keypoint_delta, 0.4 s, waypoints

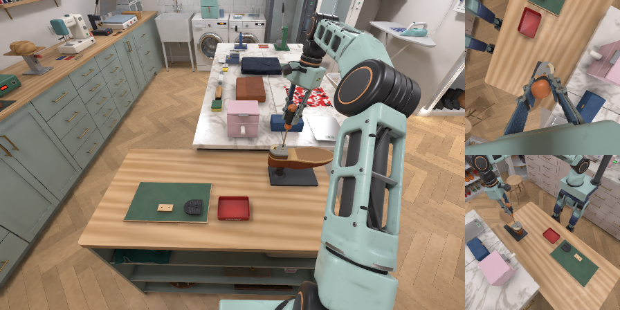R 214 420 637, -13 99 -9, -62 -1 79, 31. Base. Camera 765, 0 69 72, 100 0 0

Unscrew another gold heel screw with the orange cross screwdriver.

R509501480453499552520499512 B500500500
